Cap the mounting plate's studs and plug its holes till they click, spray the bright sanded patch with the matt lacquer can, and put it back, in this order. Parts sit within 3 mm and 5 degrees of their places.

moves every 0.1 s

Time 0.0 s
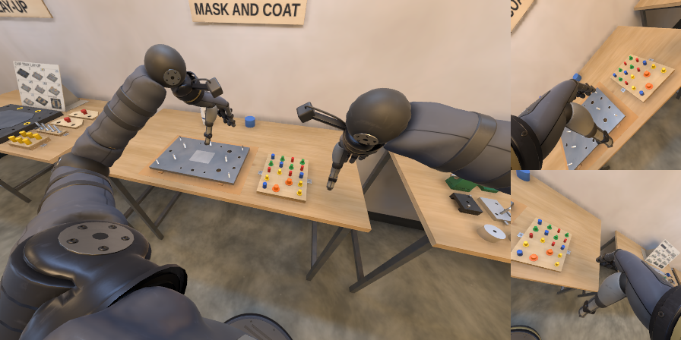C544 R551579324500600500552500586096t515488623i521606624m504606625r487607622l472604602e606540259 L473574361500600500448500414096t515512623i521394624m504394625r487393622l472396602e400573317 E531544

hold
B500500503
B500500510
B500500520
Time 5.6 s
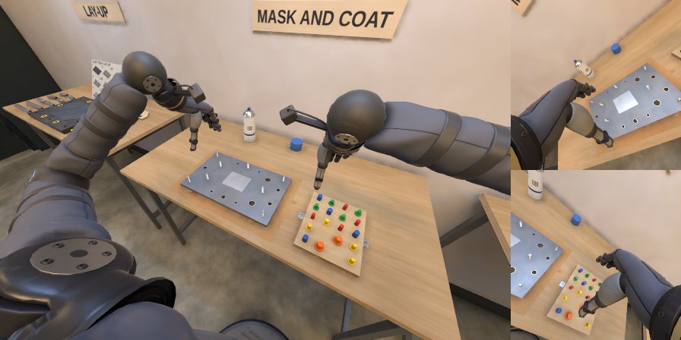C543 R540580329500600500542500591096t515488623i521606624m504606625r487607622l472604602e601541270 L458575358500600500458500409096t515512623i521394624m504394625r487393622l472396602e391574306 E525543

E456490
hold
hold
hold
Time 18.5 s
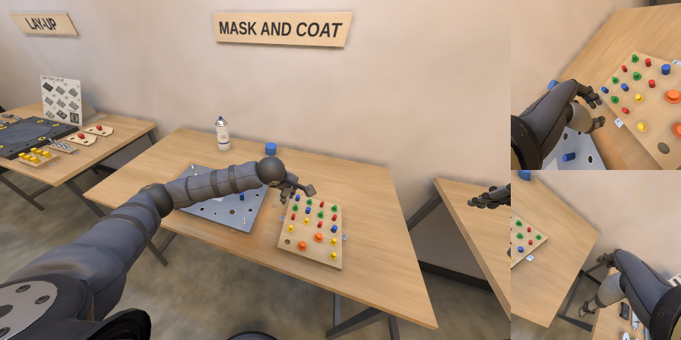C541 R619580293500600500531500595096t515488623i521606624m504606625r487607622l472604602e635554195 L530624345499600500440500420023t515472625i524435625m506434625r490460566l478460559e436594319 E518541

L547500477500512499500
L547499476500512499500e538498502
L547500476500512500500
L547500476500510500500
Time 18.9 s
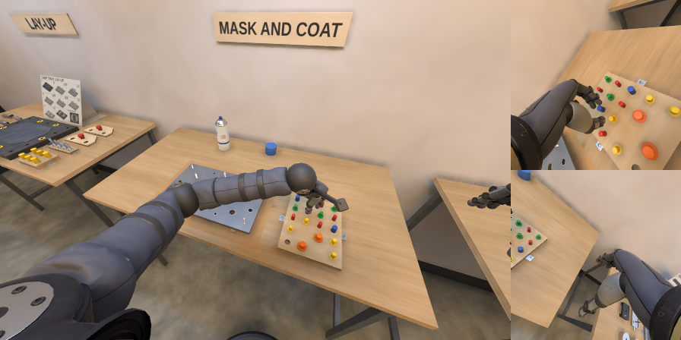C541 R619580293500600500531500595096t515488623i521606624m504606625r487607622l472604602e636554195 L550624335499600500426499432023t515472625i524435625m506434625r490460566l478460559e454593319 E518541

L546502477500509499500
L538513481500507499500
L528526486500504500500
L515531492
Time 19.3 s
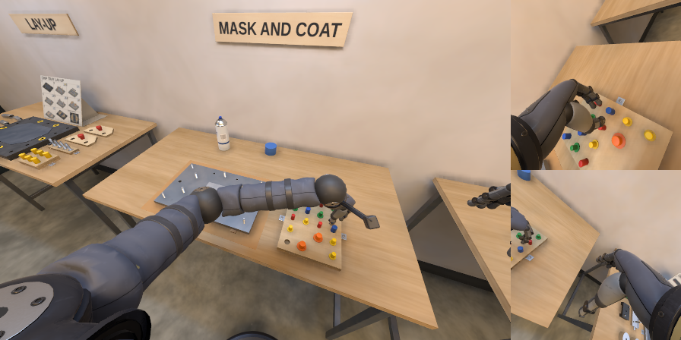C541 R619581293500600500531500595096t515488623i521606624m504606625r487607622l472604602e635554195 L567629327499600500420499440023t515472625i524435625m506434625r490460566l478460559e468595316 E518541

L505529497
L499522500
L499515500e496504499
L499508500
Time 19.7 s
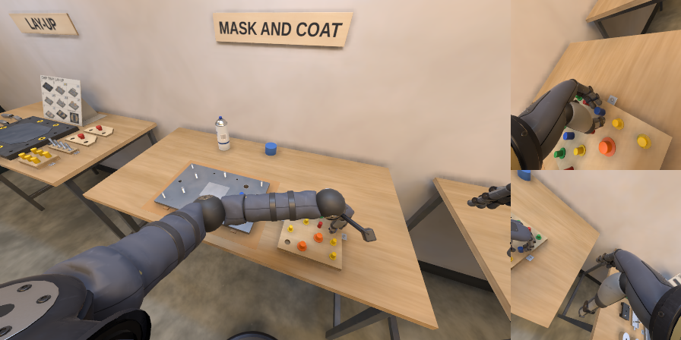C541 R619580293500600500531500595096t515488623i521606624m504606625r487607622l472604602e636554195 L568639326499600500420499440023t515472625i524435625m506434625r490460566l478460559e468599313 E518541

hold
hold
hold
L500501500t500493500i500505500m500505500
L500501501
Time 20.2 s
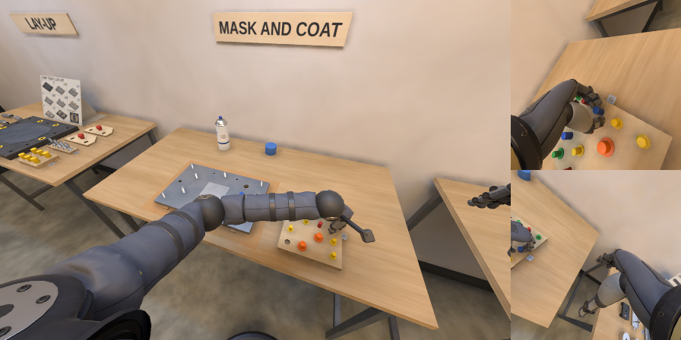C541 R619580293500600500531500595096t515488623i521606624m504606625r487607622l472604602e635554195 L568640326500600500420500440021t515471625i524435625m506435625r490460566l478460559e468599313 E518541

L500501501i500505500m500505500
Lt500494500i500505500m500505500
Lt500499500i500505500m500501500
L499499500t500499499i500506500m500500499
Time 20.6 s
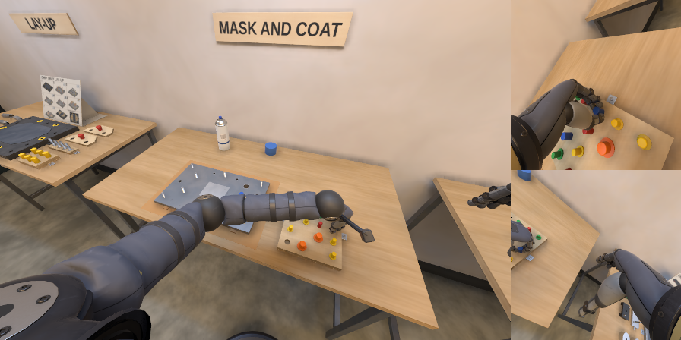C541 R619580293500600500531500595096t515488623i521606624m504606625r487607622l472604602e635554195 L568640326500600500420500440011t515466625i524441626m506439626r490460566l478460559e468599313 E518541

L499494500t500495499i499501500m500503499
L500487500t501489497i499502499m500506498r500500499
L500476500t501485496i498503498m500508498r500500497l501500497
L498467501i499505498
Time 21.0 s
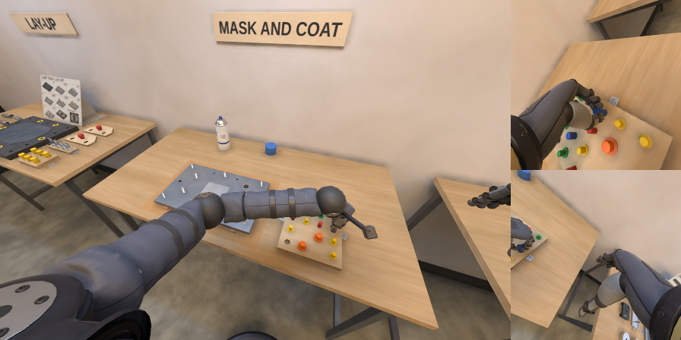C541 R619580293500600500531500595096t515488623i521606624m504606625r487607622l472604602e635554195 L568636326500600500420499440010t515465625i524442626m507439626r490460565l478460559e468597314 E518541

L489464507m499508497r500500497
L478467514500498500500t501488496r500500497l500500498
L467479522500495500500l500500498
L459492527500493500500r500500497l500499498e464496508
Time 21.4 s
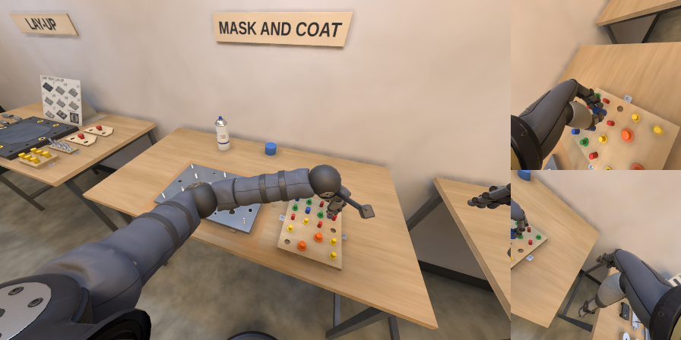C541 R619580293500600500531500595096t515488623i521606624m504606625r487607622l472604602e635554195 L562622330500600500421500439008t516464625i524443625m506439626r491460561l479460556e462592319 E518541

L456499529500492500500e461498506
L456500529500492500500t500488496i499505498m500509496r500499497l500499498e462498503
L457500529500491500500e464499501
L457499529500490500500e465498500
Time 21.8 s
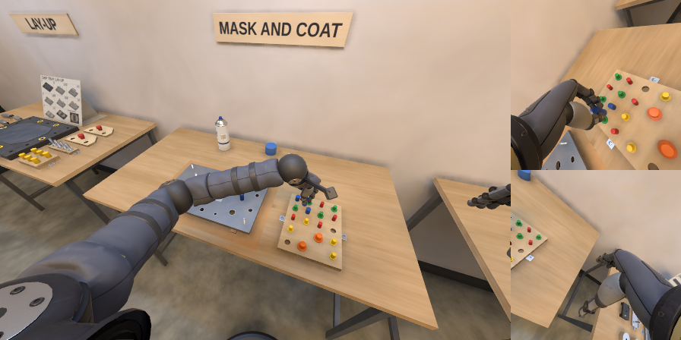C541 R619581293500600500531500595096t515488623i521606624m504606625r487607622l472604602e635554195 L541621344500600500430500428008t516464625i524443625m506439626r491459558l479459553e445592320 E518541

L457500529500489500500t499488496r499499498l500499498e467498498
L456499529500489501500e468496497
L456499529500489501500e470496496
L457499529500489500500r500498499e471495496
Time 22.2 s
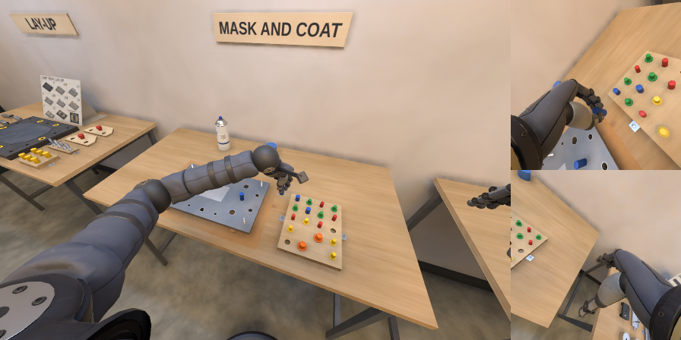C541 R619581293500600500531500595096t515488623i521606624m504606625r487607622l472604602e636554195 L524621355500600500441500419008t515464625i524443625m506439626r490459556l478458551e431591319 E518541

L457499529500489500500
L457499529500489500500
L457499529500489500500t500487496
L457500529500489500500
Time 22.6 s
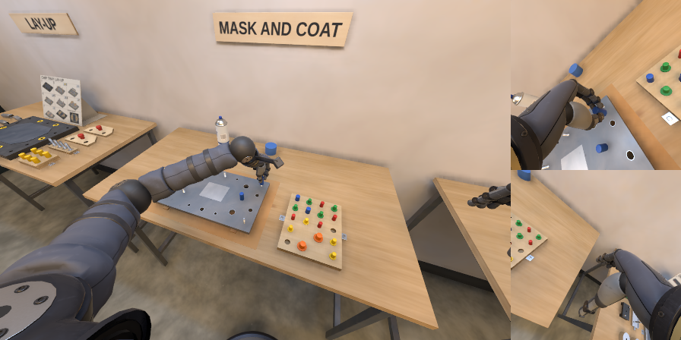C541 R619580293500600500531500595096t515488623i521606624m504606625r487607622l472604602e635554195 L503620370500600500457500410008t515464625i524444625m506439626r490457556l478458551e420588317 E518541

L457499529500489501500
L457499529500490501500m500509496
L457499529500491500500t500486496
L457499528500491500500e483490495
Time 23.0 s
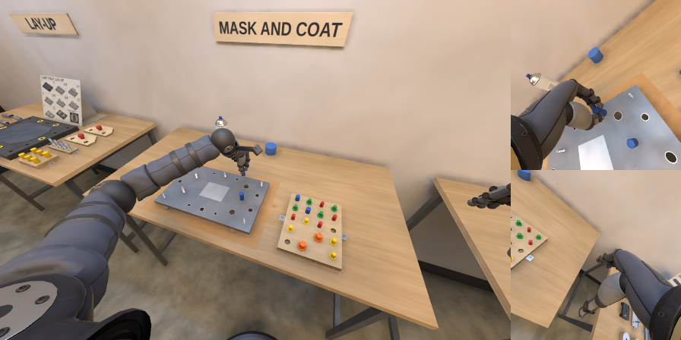C541 R619580293500600500531500595096t515488623i521606624m504606625r487607622l472604602e635554195 L485620382500600500471500404008t515465625i524444625m506439626r490457556l478458551e412586314 E518541

L457499528501492500500
L460500527501493500500
L468506521500495500500t500485495i499505498m500510495
L477511515500497500500
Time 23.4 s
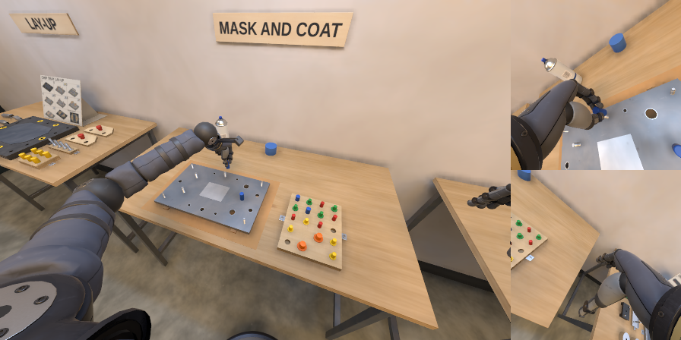C541 R619580293500600500531500595096t515488623i521606624m504606625r487607622l472604602e636554195 L468621393500600500481500402008t515464625i524444625m506439626r490457556l478458551e407583313 E518541

L488514509
L495513504t500484495
L499508500
L500503499t500486495i499503499m499510496
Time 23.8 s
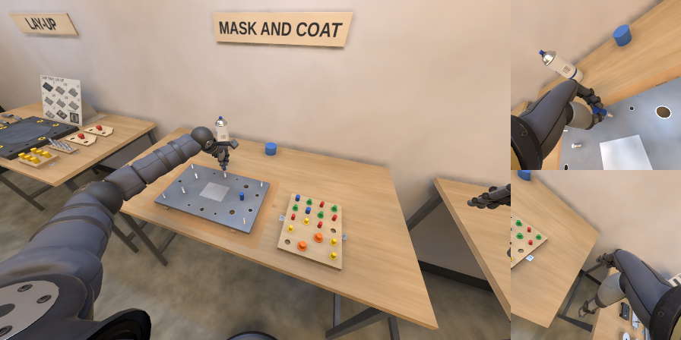C541 R619581293500600500531500595096t515488623i521606624m504606625r487607622l472604602e636554195 L464626396500600500482500402008t515464625i524444625m507439626r490457556l478458551e406585312 E518541

Lt499489496i499502499m499509496
hold
L500500500
L499502500
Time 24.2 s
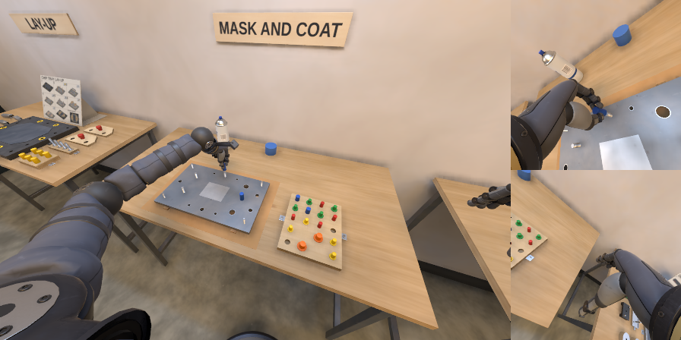C541 R619581293500600500531500595096t515488623i521606624m504606625r487607622l472604602e635554195 L465626396500600500482500402009t515465625i524443625m507439626r490457556l478458551e406585312 E518541

L499504501
L499505501t500487496i499503499
L500506500
L500506499
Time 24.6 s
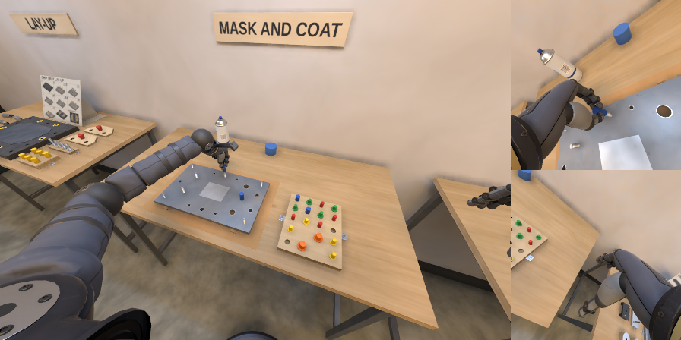C541 R619580293500600500531500595096t515488623i521606624m504606625r487607622l472604602e636554195 L464628396500600500482500402008t515465625i524443625m506439626r490457556l478458551e407586311 E518541

L500506499i499504499
L500506500t500486496
L500506500m499510496
L500505500
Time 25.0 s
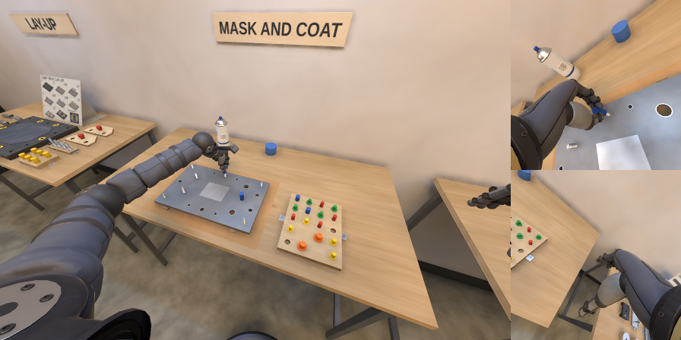C541 R619580293500600500531500595096t515488623i521606624m504606625r487607622l472604602e636554195 L464631396500600500482500402008t515465625i524444625m506439626r490457556l478458551e407587311 E518541

L500503500
hold
hold
L500505500t500485495
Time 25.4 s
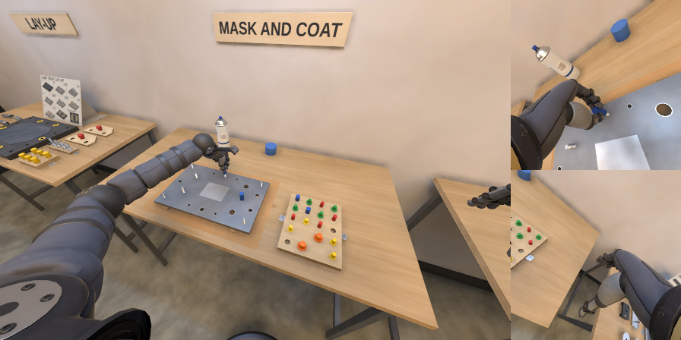C541 R619581293500600500531500595096t515488623i521606624m504606625r487607622l472604602e635554195 L464632396500600500482500402008t515464625i524443625m506439626r490457556l478458551e407587311 E518541

L501509500t500489497m500508497
L501510500t500496499i500501500m500503499
L500508501t500501500i500499500m500499500
L500506500t500502500i500498500m500498500
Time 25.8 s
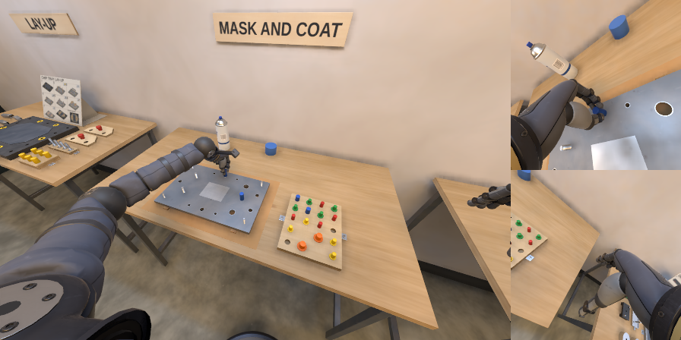C541 R619581293500600500531500595096t515488623i521606624m504606625r487607622l472604602e635554195 L465636396500600500482500402011t515466625i524442625m506438626r490457556l478458551e408588311 E518541

L500503500t500503500i500496500m500497500
Lt500504500i500496500m500496500
L500497500t500506499i500493500m500494499r500502504l500502504
L500488500m500498499r500501504l500501503
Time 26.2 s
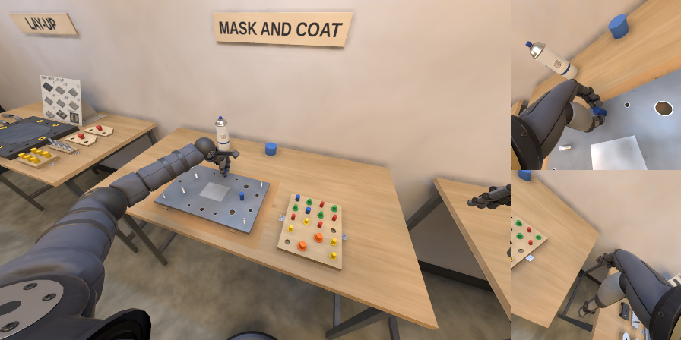C541 R619581293500600500531500595096t515488623i521606624m504606625r487607622l472604602e636554195 L465636396500600500482500402019t515470625i524438625m506434626r490458556l478459552e408589310 E518541

L500480502t500503499r500502507l501502506
L501485509t500501500l500500503
L502496515r500500504l500500503
L502504512r500500502l500500502
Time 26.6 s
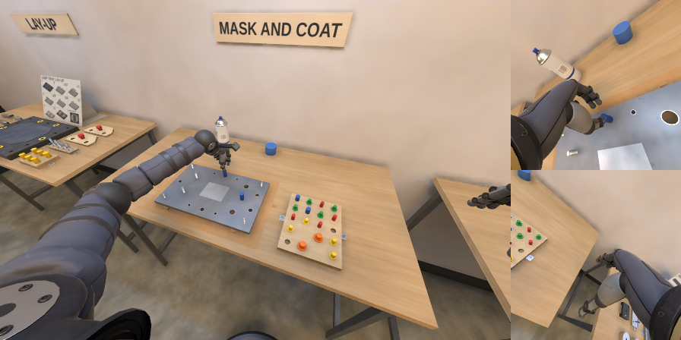C541 R619580293500600500531500595096t515488623i521606624m504606625r487607622l472604602e635554195 L465631400500600500482500402024t515473624i524434625m506434625r490459563l478460557e410587313 E518541

L501508505r500500502
L500510500
L499512499t500499500r500500502l501500501
L499515499
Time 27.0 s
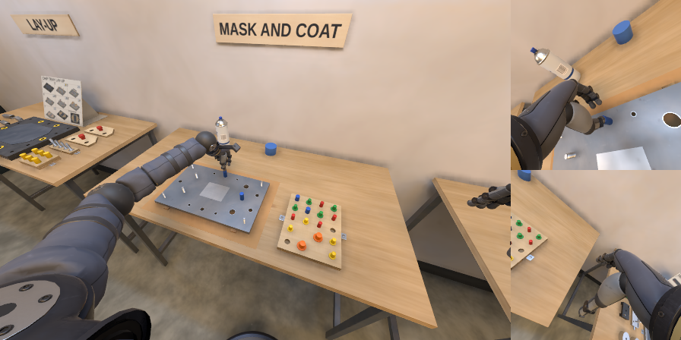C541 R619580293500600500531500595096t515488623i521606624m504606625r487607622l472604602e635554196 L465633402501600501482501402023t515472624i524434625m506434625r490459566l479460559e411588314 E518541

L499517500
Ll500501501
L498517501
Lt502500500
hold
L498516501t502500501
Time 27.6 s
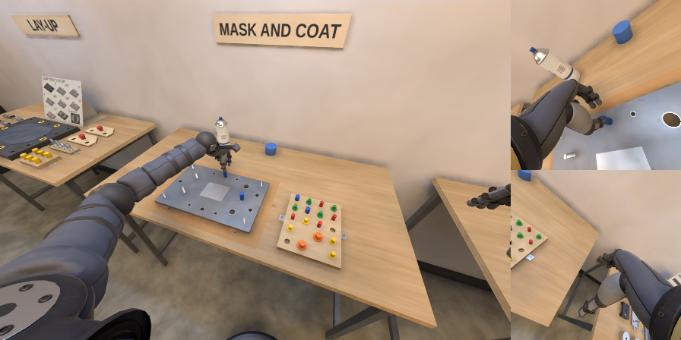C541 R619581293500600500531500595096t515488623i521606624m504606625r487607622l472604602e635554196 L465633402501600500482500402023t514472624i524434625m506434625r490459566l479461560e412588315 E518541

L498510501
L500502500t502499501e497497500
L505488496e496493501
L513475491t502500501e498491503
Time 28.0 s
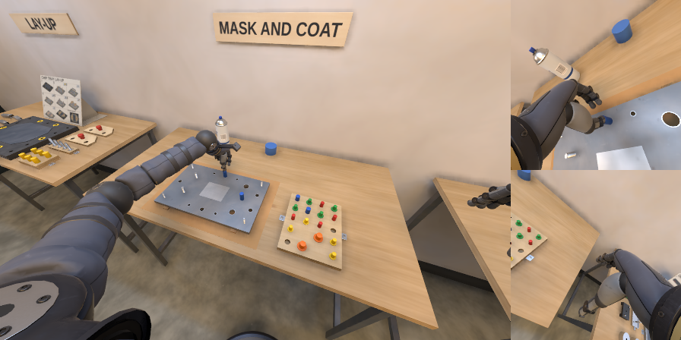C541 R619580293500600500531500595096t515488623i521606624m504606625r487607622l472604602e636554195 L466632400500600499482499402023t515472625i524434625m506434625r490459566l479461560e411586314 E518541

L526475482501504500500t499500500
L538485474501508500500
L544495472500511500500
L544500472499512500500
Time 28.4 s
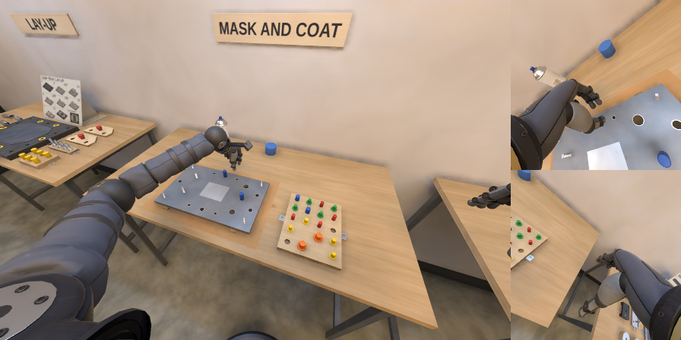C541 R619580293500600500531500595096t515488623i521606624m504606625r487607622l472604602e635554196 L481624391500600501473501404023t515472625i524434625m506434625r490459566l479461560e413586315 E518541

L544501472499512500500
L544500471500513500500
L544499471500513500500e516503505
L544499471500514500500e517502506
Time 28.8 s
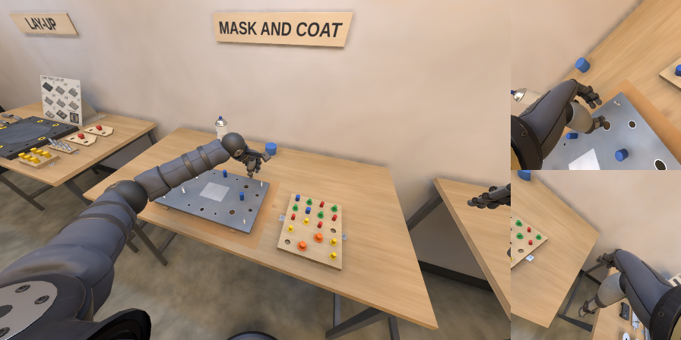C541 R619580293500600500531500595096t515488623i521606624m504606625r487607622l472604602e636554195 L500624378500600500455500411023t515472625i524434625m506434625r490459566l479461560e420588317 E518541

L544500471500514500500e520503506
L544501471500514500500
L544500472500514500500
L544500471500514499500
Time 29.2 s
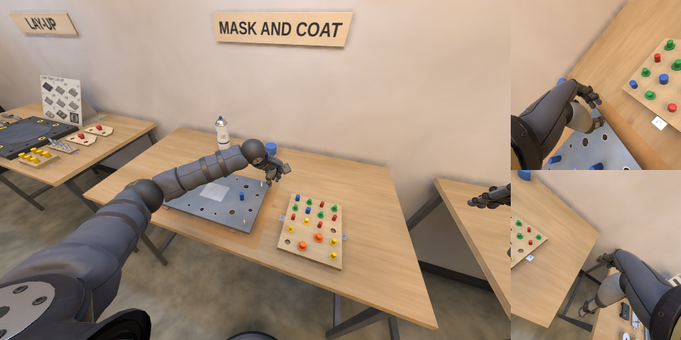C541 R619580293500600500531500595096t515488623i521606624m504606625r487607622l472604602e636554195 L519624366499600501437500422023t515472625i524434625m506434625r490459566l479461560e429590319 E518541

L544500471499513499500
L544500471499512500500
L544499472500510500500
L543502472500509500500e532500502
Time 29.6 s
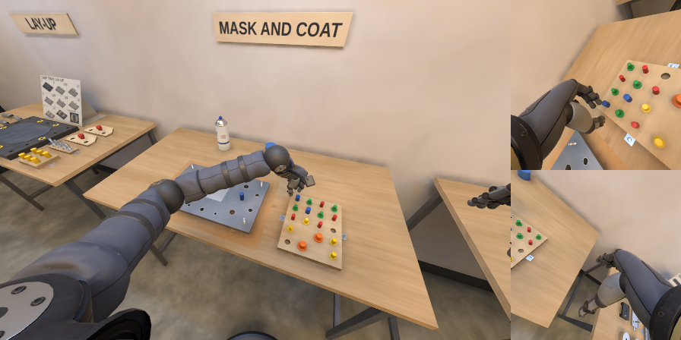C541 R619580293500600500531500595096t515488623i521606624m504606625r487607622l472604602e636554195 L538624353500600500424500435023t515472625i524434625m506434625r490459566l479461560e443592320 E518541

L536513477500507500500
L526526483500505500500
L513531490
L504529497
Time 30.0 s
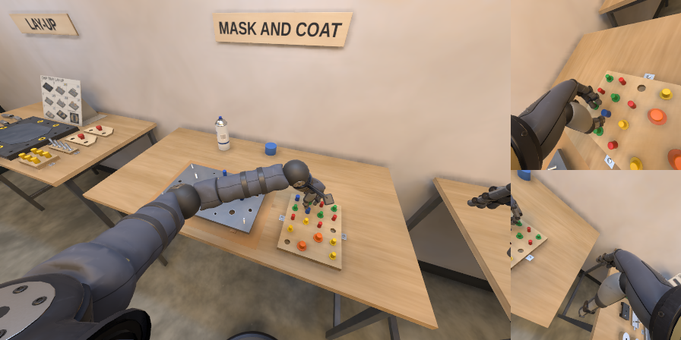C541 R619581293500600500531500595096t515488623i521606624m504606625r487607622l472604602e635554195 L550633345499600500419499441023t515472625i524434625m506434625r490459566l479461560e451595319 E518541

L500522500
L499515500
L499508500
hold
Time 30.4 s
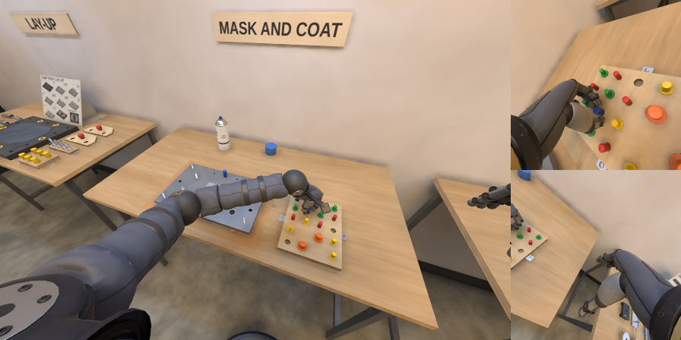C541 R619580293500600500531500595096t515488623i521606624m504606625r487607622l472604602e635554195 L550640345499600500420499441023t515472625i524434625m506434625r490459566l479461560e451598317 E518541

hold
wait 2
Lt500495500i500504500m501504500
L500500500t500494500
Li500504500m500505500
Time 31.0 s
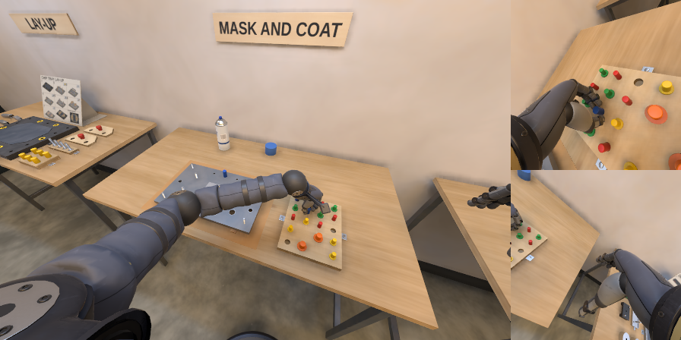C541 R619580293500600500531500595096t515488623i521606624m504606625r487607622l472604602e635554195 L550640345499600500420500441017t515468625i524437625m506437625r490459566l479461560e451599317 E518541

Lt500495500i500505500m500505500
Lt500495500m500505500
Lt500500499i500505500m500499500
L500494500t500500499i500505500
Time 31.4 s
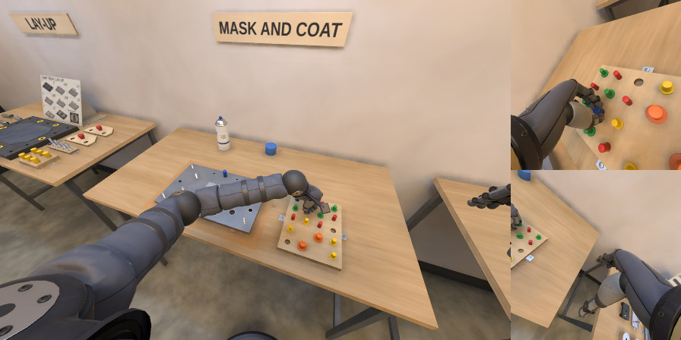C541 R619580293500600500531500595096t515488623i521606624m504606625r487607622l472604602e635554195 L550640345500600500420500441011t515466625i524441626m507439626r490459566l479461560e451599317 E518541

L500487500t500494499i499501500m500503499
L499475500t501488497i499502499m500507498r500500498l500499498
L497466500t501488497r500500497l501500497
L485464503500498500500t501488496i499504498
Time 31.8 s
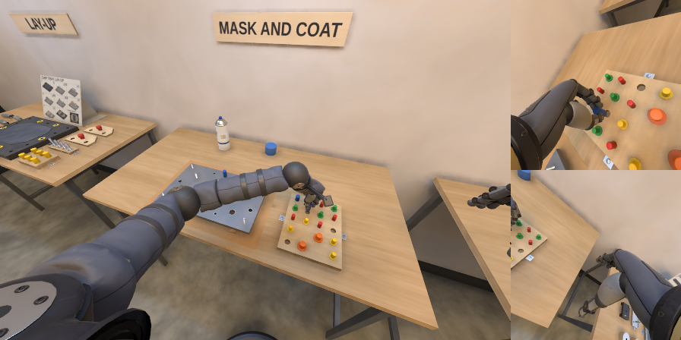C541 R619580293500600500531500595096t515488623i521606624m504606625r487607622l472604602e635554195 L549630345500600500420500441009t515464625i524442626m507438626r490459565l479461558e451595319 E518541

L471469506500496500500i499505498m499507497r500500497l501499497e475486507
L458481509500494500500m499508497r500500497l501500497e463491503
L450492510500492500500t501487496i499505498m499509496e457496498
L447500510499490500500t501486495i499506498r500500497l500500498
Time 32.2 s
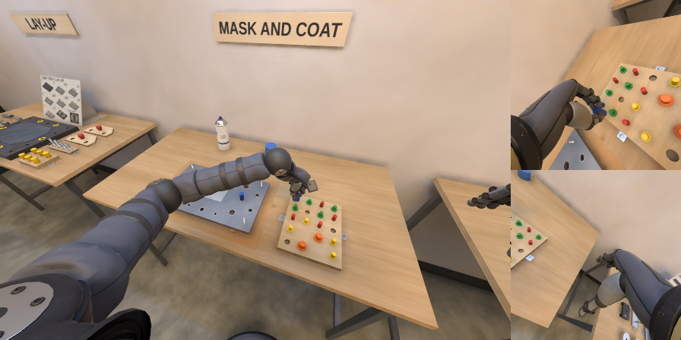C541 R619581293500600500531500595096t515488623i521606624m504606625r487607622l472604602e635554195 L533621349500600501425500434008t516464624i524442625m506438626r490460561l479461555e437591320 E518541

L448500511499489500500t500488496i499505498l500500498
L448500511500488500500t500489497i499504499m500508497r500500497l500500498
L448499510500488501500t499490497i499503499l500499498
L447499510500487501500r499499498
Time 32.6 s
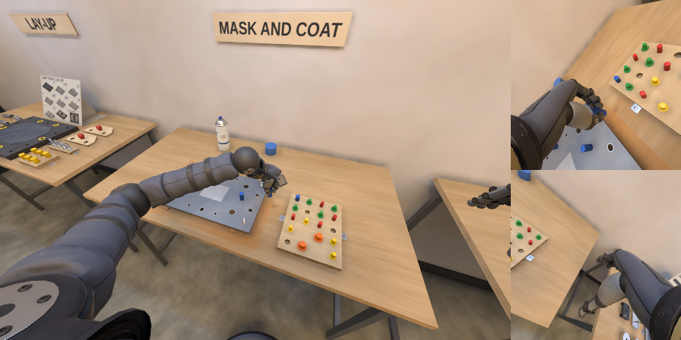C541 R619581293500600500531500595096t515488623i521606624m504606625r487607622l472604602e635554195 L510621353500600500438500422008t516464625i524443625m506439626r491460558l479460552e418590315 E518541

L447499511500486500500
L447500511500486500500e462489483
L448499511500486500500r500499499l500499499e464486483
L448499511500486500500
